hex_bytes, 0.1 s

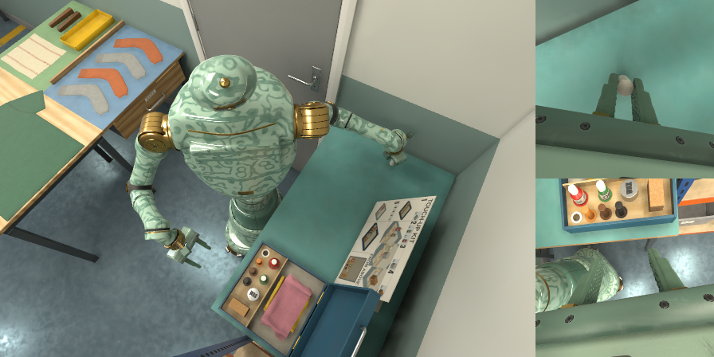R -298 1069 217, 48 85 -23, -43 0 -90, 60. L 512 1226 680, 33 94 12, 37 -1 -93, 19. Base. Camera 1288, -5 90 44, 100 6 0

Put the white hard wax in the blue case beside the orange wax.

80080080080080080073E83D807755800800800DA2800800800
